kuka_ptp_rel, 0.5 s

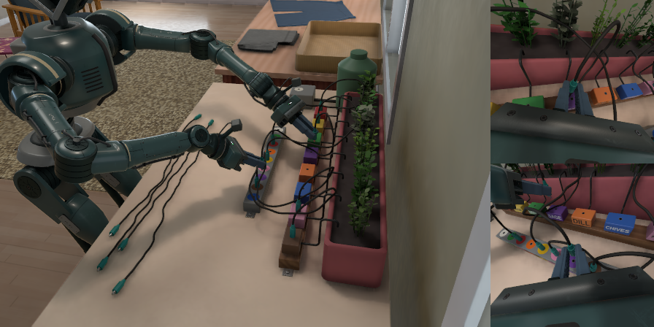R joints 76 43 -91 95 -138 30 44, 622 -106 90, 71 45 -55, 54 -84 0, 12. L joints 85 12 -99 53 -126 29 46, 754 34 119, 79 -29 -54, -35 -94 -1, 12. Torso joints 324. Base. Camera 846 -1152 780, -21 81 -54, 97 23 -3

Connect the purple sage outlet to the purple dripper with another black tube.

R: PTP_REL {A1 -2.02, A2 -1.22, A3 -0.06, A4 -1.24, A5 -1.12, A6 -0.52, A7 -0.12}
R: GRIP(0.0)
L: PTP_REL {A1 -2.62, A2 -0.48, A3 0.29, A4 0.45, A5 -6.91, A6 -0.80, A7 5.24}
L: GRIP(0.0)
